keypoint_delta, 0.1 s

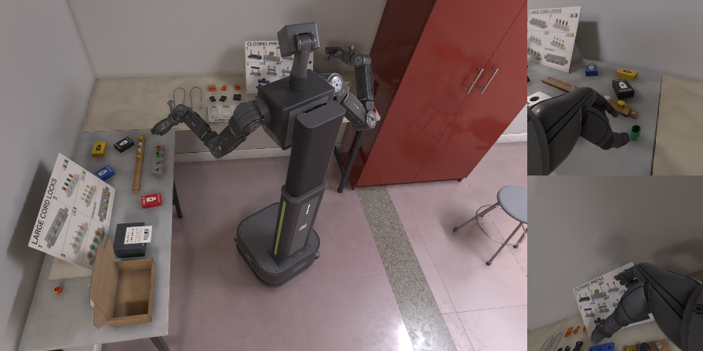R 387 944 1638, -93 32 16, 17 -1 99, 81, tips 13 -10 103, 18 89 104, 3 90 105, -11 90 102, -24 88 86. L -487 1250 1337, -53 75 40, 60 0 80, 19, tips 13 -17 105, 13 -61 105, 5 -36 62, -9 -34 56, -18 -34 49. Base. Camera 1309, 5 77 64, 100 -6 0

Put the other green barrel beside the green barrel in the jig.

R500500499500500500500499500 L496503508502500503497500496t500501500i500500500m500500500r500500500l500500500 B500500500
